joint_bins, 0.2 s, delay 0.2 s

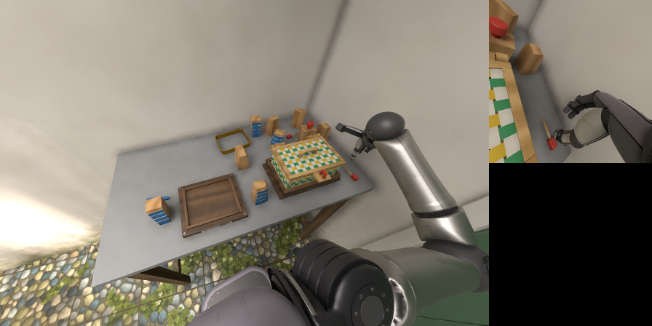R joints 126 118 77 115 -132 -97 60, 297 -551 913, 2 0 -100, 30 -95 0, 30, tips 13 18 105, 20 61 106, 5 60 105, -9 34 55. Torso joints 669. Base. Head -26 51. Camera 118 -36 1336, 57 -27 -78, -43 -90 0

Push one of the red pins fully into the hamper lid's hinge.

127 134 119 126 121 129 144 96 128 128 128 128 128 128 128 128 128 128 128 128 128 128 128 128 128 128
